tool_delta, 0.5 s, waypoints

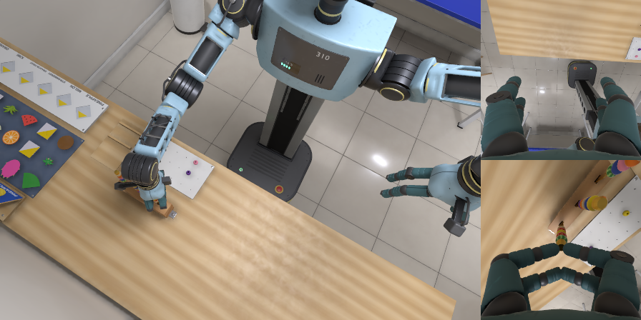R -193 907 249, 0 100 0, -16 0 99, 4, tips 19 -9 109, 19 11 110, -19 6 107, -19 -5 107. L 388 561 148, 0 100 0, -89 0 46, 112, tips 19 66 131, 19 -66 131, -19 -66 131, -19 66 131. Base. Camera 1078, 6 93 37, 100 -6 0

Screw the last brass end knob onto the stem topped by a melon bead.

R500500501500500501497t500502499i500497498m500498499r500502499 L499501499 B500500500
